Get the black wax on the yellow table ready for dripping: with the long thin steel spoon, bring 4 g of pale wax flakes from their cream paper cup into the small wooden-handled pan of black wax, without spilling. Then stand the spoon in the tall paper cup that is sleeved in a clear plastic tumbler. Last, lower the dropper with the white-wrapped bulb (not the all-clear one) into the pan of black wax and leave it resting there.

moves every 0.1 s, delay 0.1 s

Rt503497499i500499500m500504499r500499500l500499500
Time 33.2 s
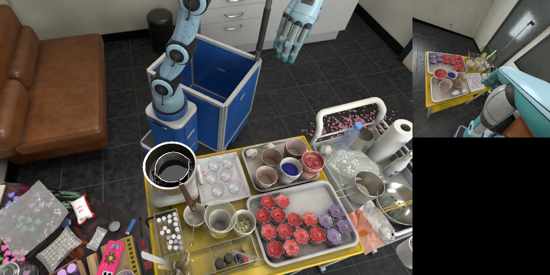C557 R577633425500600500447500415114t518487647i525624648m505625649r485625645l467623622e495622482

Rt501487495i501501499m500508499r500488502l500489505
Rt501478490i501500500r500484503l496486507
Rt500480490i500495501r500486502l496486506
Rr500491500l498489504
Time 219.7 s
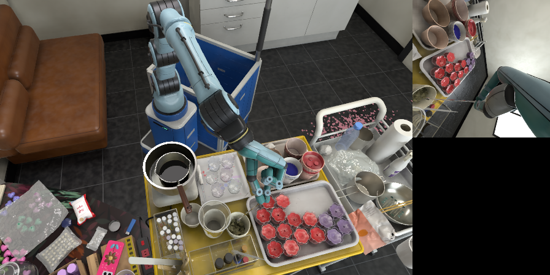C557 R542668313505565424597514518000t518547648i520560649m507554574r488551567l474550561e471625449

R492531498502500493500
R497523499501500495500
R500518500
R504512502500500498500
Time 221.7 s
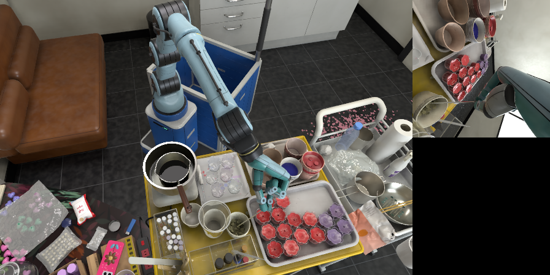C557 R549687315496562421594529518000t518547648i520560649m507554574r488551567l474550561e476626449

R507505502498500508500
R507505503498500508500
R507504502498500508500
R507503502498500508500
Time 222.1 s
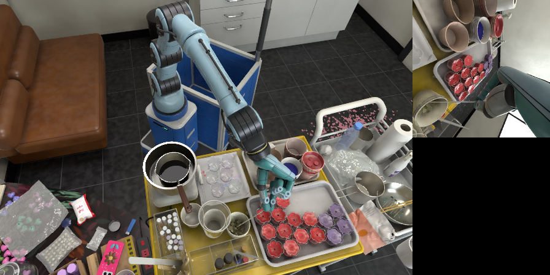C557 R551689315491559420591538517000t519547648i520560649m507554574r488551567l474550561e479627448

R508503502498500508500
R508503502498501508500
R508503502498501508500
R509503502499500508500
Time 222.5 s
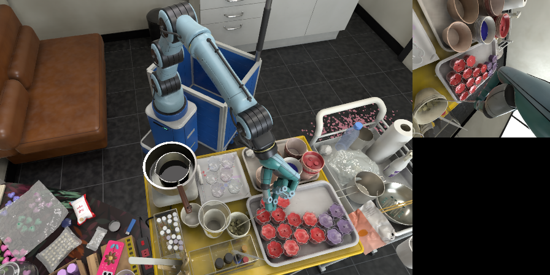C557 R553690316485557419587546516000t519547648i520560649m507554574r488551567l474550561e482628448

R508503502498500508500
R508503502498500508500
R509504503498500508500
R509504502498500508500
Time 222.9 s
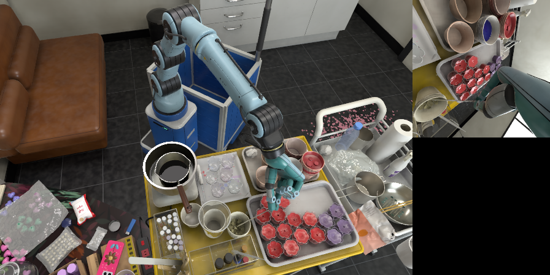C557 R556691316480553418583554515000t519547648i520560649m507554574r488551567l474550561e485629447

R509505502498500509500
R510505502498500510500
R511507503497500512500t503518493
R513510503497500515500
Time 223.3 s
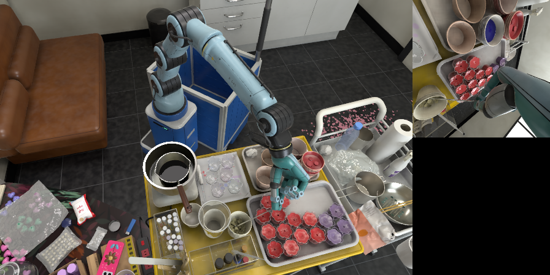C557 R559692317475549417577562514000t520547648i520560649m507554574r488551567l474550561e489630446

R515512503496500518500
R516514503495501520500
R516512504495501520500
R515501503495501518500
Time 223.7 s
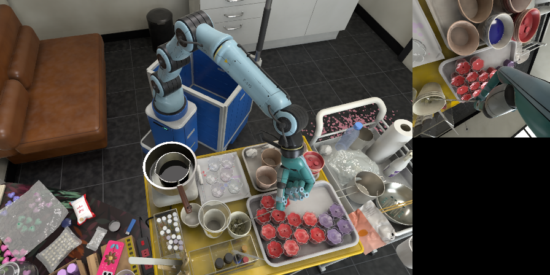C557 R562695318467541415564576511000t519547648i520561649m507554574r488551567l474550561e496634444

R513490502496500514500
R509487501
R504492501499500504500
hold
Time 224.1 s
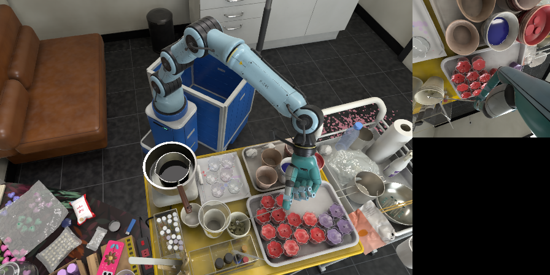C557 R566694318461531413551586508000t519547647i520561649m507554574r488551567l474550561e503638442

hold
R500499500
hold
R501489500500500501500
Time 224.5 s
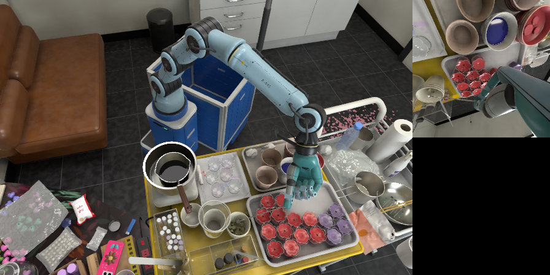C557 R567693318460530413550587507000t519547647i520561649m507554574r488551567l474550561e503638442

R503472501
R502458505
R498454512500500501500
R490459523
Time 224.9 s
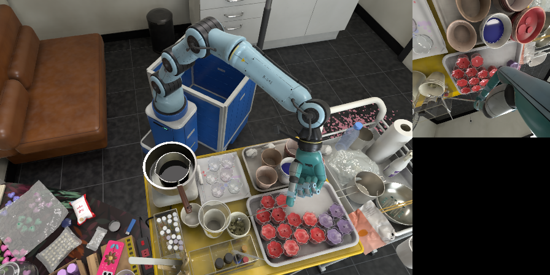C557 R567686319460530413549587507000t520547647i520561649m507554574r488551567l474550561e503638443

R481467536
R472475547
R467481554
R465483558500500500500
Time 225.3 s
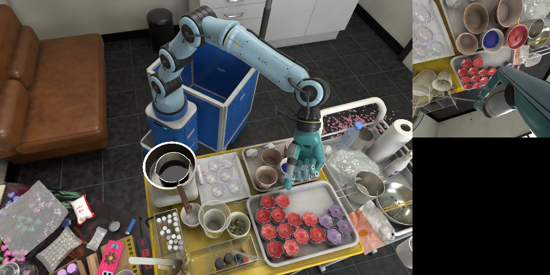C557 R563675328460529413548587507000t520547647i520561649m507554574r488551567l474550561e497631451

R464485560t501517493i502487495
R462486558
R460486554
R456486543501501498500
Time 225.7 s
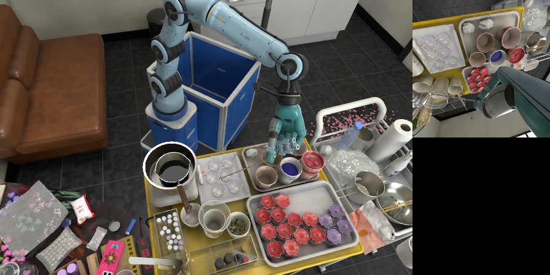C557 R551669347461528412548587507000t520547647i520560649m507554574r488551567l474550561e483621467

R449488527502501496500
R442489510502501494500
R436490498502500493500
R435487491502501488500
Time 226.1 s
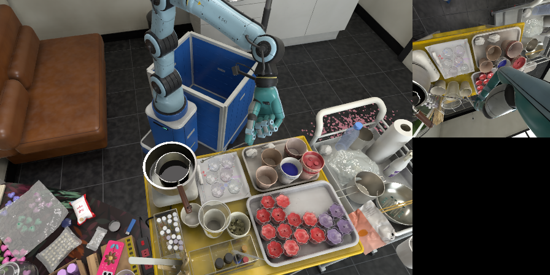C557 R535665358462530413551586507000t520546647i520560649m507554574r488551567l474550561e468617480

R437481490502501482500
R442475491501502474500
R446469494500502466500
R449467495500502462500
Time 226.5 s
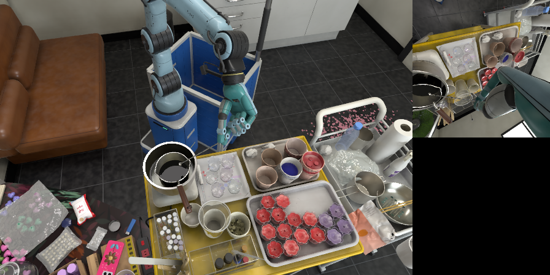C557 R515661355467539414566575509000t520546647i520560649m507554574r488551567l474550561e457615490

R451468497499503461500
R452471497499503462500
R452477498499503462500
R451481498499503462500
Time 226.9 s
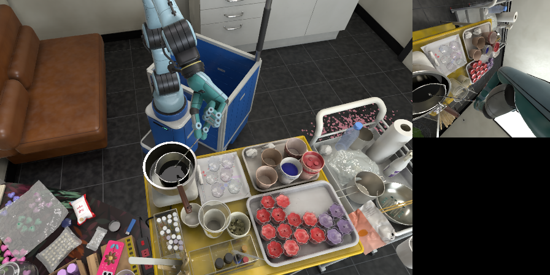C557 R500652354484550415591541507000t520546647i520560649m507554574r488551567l474550561e452615502

R447487499498503461500
R444493499498503459500
R441500500498503458500e512499496
R439507500498503457500
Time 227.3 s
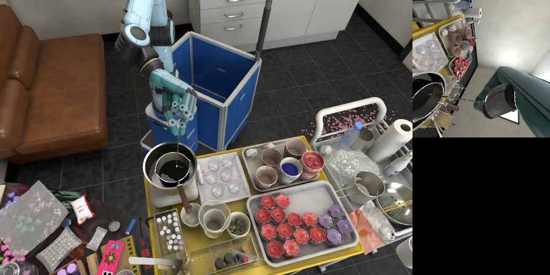C557 R484647354504552415600499504000t520546647i520560649m507554574r488551567l474550561e455616508

R439514500499503457500t500518493
R441519500499503458500
R457516500499503469500
R475510500499502482500
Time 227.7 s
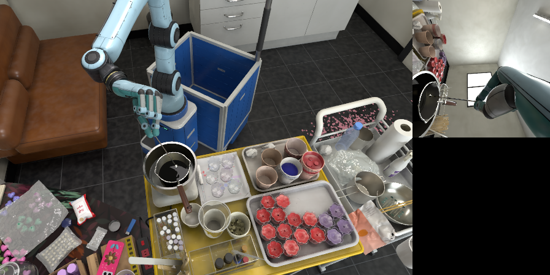C557 R466650354525545414588453501000t519546647i520560649m507554574r488551567l474550561e457616502

hold
hold
R501502500500500499500
R501501500
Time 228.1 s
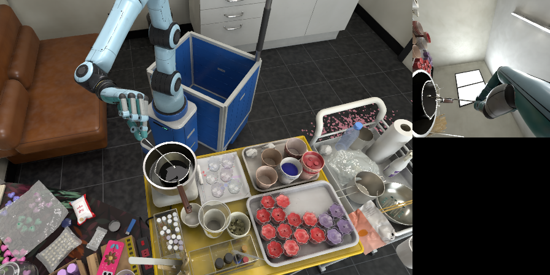C557 R459652354530539413580440500000t519546647i520560649m507554574r488551567l474550561e456616498

hold
hold
R522484499501498511500
R544468498502495522500
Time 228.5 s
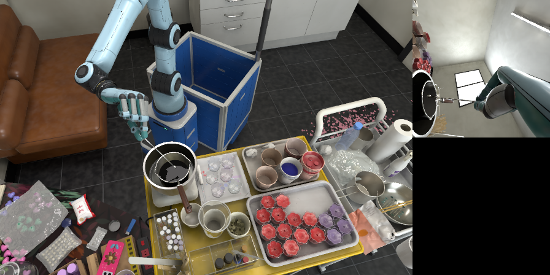C557 R459653354530539413579439500000t519546647i520560649m507554574r488551567l474550561e456616498

R563459499503494530500
R571462501503494532500
R578472504503494530500
R583482506502494528500
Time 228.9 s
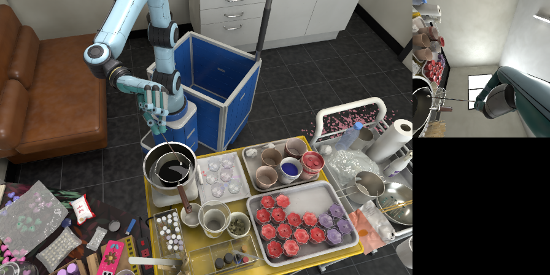C557 R476643353523549416593463504000t519546647i520560649m507554574r488551567l474550561e456616504

R586491507502494526500
R586496505501494525500
R581501494501495522500
R575506479501496519500
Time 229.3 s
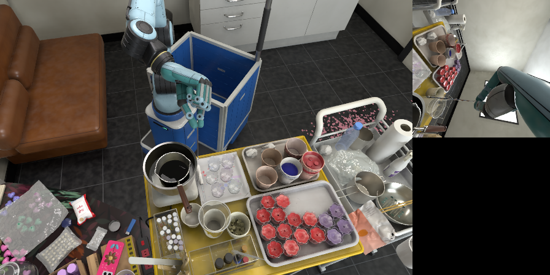C557 R502640355512558419599493509000t519546647i520560649m507554574r488551567l474550561e453615504

R566512460501496515500
R560516445501496513500
R555520436501497511500
R552522432500497510500
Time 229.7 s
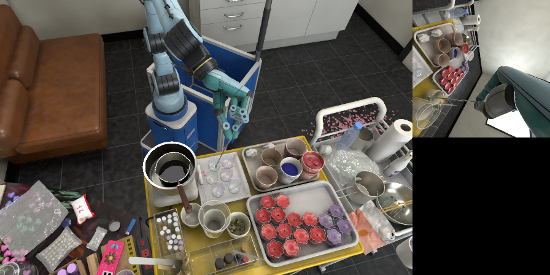C557 R524643345503560420598513513000t519546647i520560649m507554574r488551567l474550561e457615486

R549523434500497509500
R544526437500497508500
R532532448501498504500
R518538461501499499500
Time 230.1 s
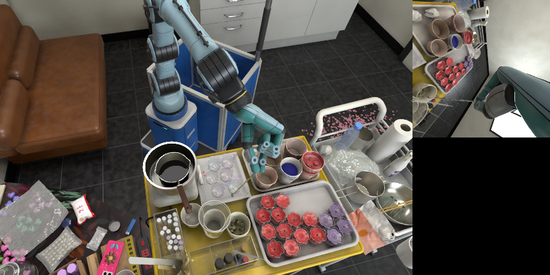C557 R540650324499562421596524517000t519546647i520560649m507554574r488551567l474550561e469621459

R502544476501499494500
R490548487501500490500
R484549494502500488500
R483545497502500487500
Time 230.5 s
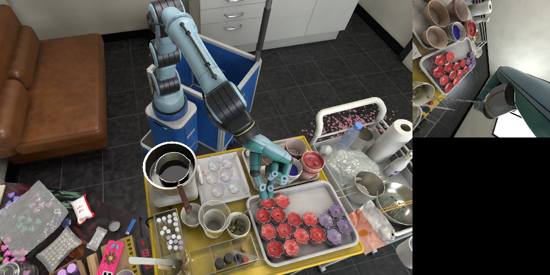C557 R544664313502563423596520518000t519546647i520560649m507554574r488551567l474550561e473625450

R487539498502500489500
R491532499502500492500
R496525500501500495500
R500518500
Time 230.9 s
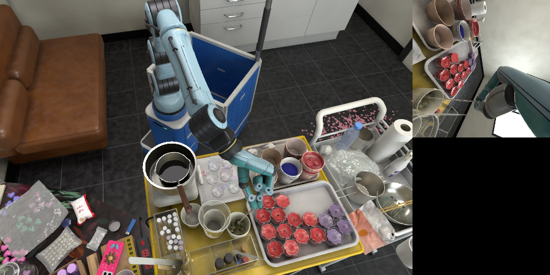C557 R540677313510564424598507519000t519546647i520560649m507554574r488551567l474550561e469625450

R503512501500500498500
R506508502
R508505502
R510503503
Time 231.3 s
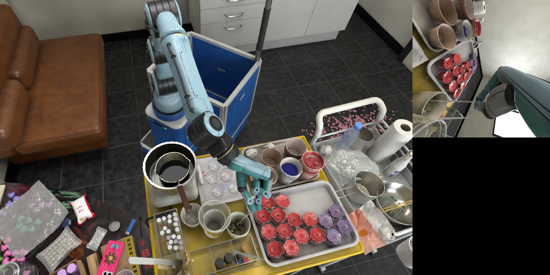C557 R540682313511564424598504518000t518546647i520560649m507554574r488551567l474550561e469625450

R510503503500500502500
R510503504499500505500
R510504505499500508500
R510504505498500509500
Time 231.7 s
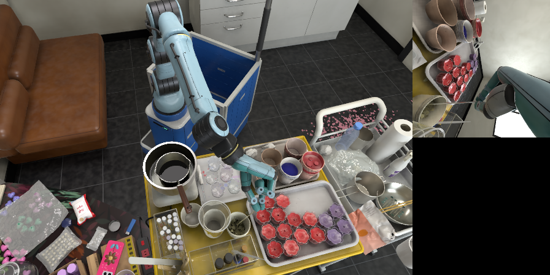C557 R543684314510564424598506518000t517546647i520560649m507554574r488551567l474550561e471625450

R509504504498500509500
R509504504498500509500
R508504504498500509500
R507505504498500509500
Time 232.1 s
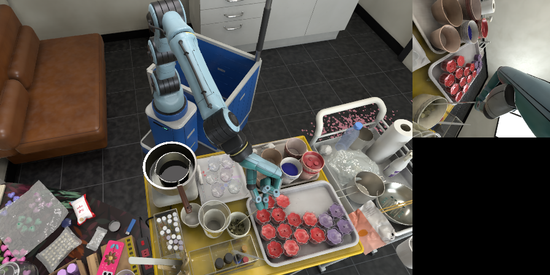C557 R546685315504563423597516518000t517546647i520560649m507554574r488551567l474550561e473625450

R507505504498500509500
R507505503498500509500
R507505503498500509500
R507505503498500509500
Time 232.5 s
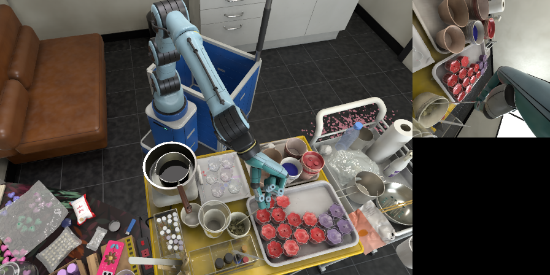C557 R548687316498562421595527518000t517546647i520560649m507554574r488551567l474550561e475625450

R507504503498500509500t504518493i502489496
R507504503498500508500
R507503503498500508500
R507503502498500508500
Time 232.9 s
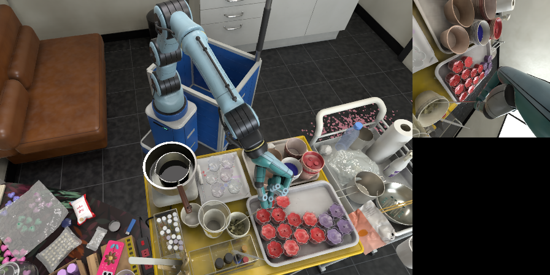C557 R550688317492559420592536518000t518546647i520560649m507554574r488551567l474550561e478626450

R508503502498500508500
R508503502498500507500
R508502502498500507500
R508502502498500507500
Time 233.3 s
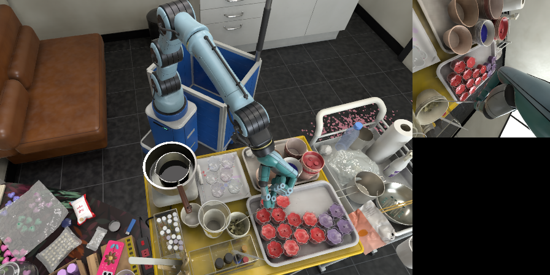C557 R552689318487557419588544517000t518546647i520560649m507554574r488551567l474550561e480627450

R509503502499500508500
R509503502498501508500
R509504502498501509500
R509504503498500509500
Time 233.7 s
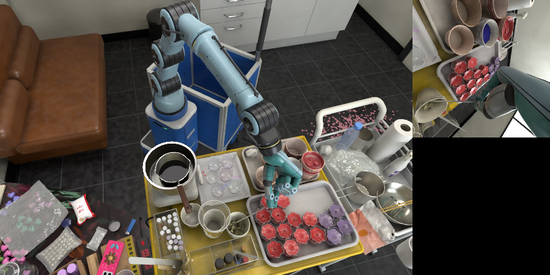C557 R555690318482554418584552516000t518546647i520560649m507554574r488551567l474550561e483627449

R509504502498500509500
R510504502498500509500
R511506503497500511500
R512509502497500513500
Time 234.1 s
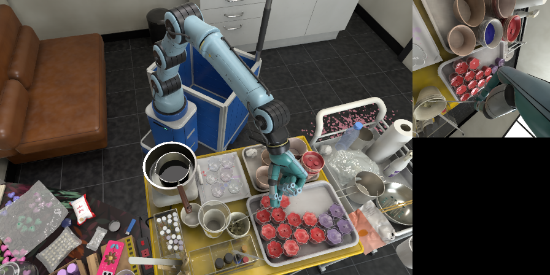C557 R557691319477550417578560514000t518546647i520560649m507554574r488551567l474550561e487629448

R514512503496500516500
R516514502496500519500
R517515502495501520500
R516512502495501520500
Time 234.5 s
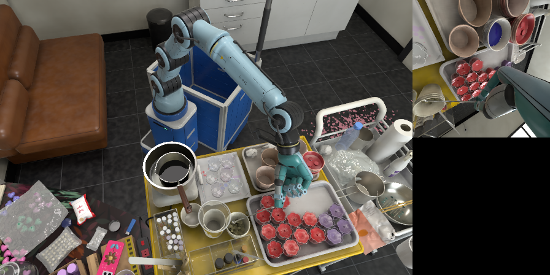C557 R561694319469542415567573512000t518546647i520560649m507554574r488551567l474550561e493632446

R515501500496501517500
R512490499497500514500
R508488498
R505491499
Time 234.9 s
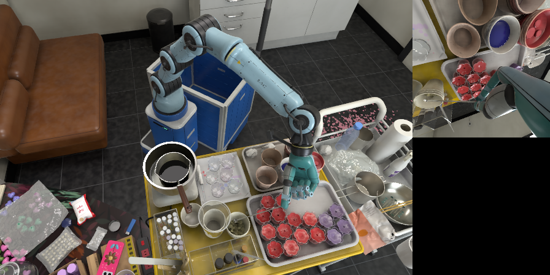C557 R566695319462532413551585508000t518546647i520560649m507554574r488551567l474550561e502637443

R502496500499500502500
hold
R500500500
hold
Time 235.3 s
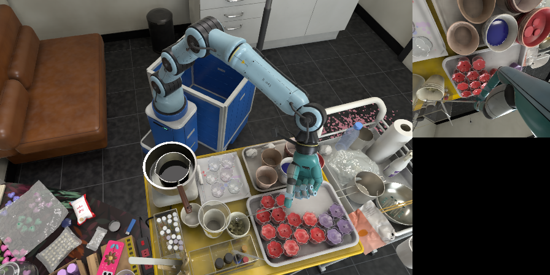C557 R567693319460529413548587507000t518546647i520560649m507554574r488551567l474550561e503638443

R494495498501500494500
R483486495504500483500
R471477492506500473500
R465471490507500467500
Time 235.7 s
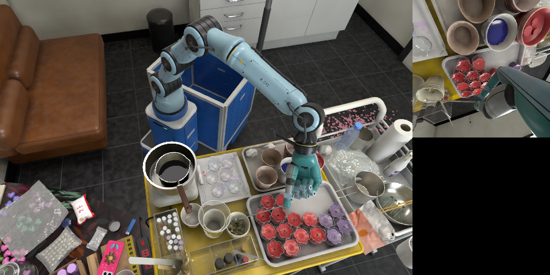C557 R565692318462532413553584508000t518546647i520560649m507554574r488551567l474550561e501636443

R462470489508499465500
R462468488508499464500
R460470488508500464500
R460475488508500464500
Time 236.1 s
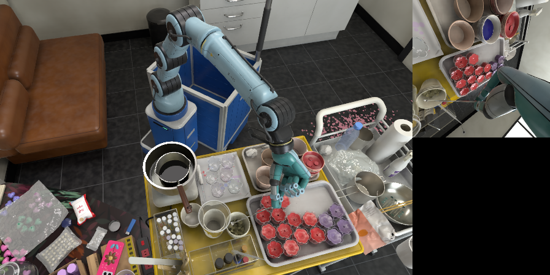C557 R555684316478551417579559515000t518546647i520560649m507554574r488551567l474550561e486629447

R459482488507500465500
R460491489507500466500
R465498490505500471500
R474505492503500479500
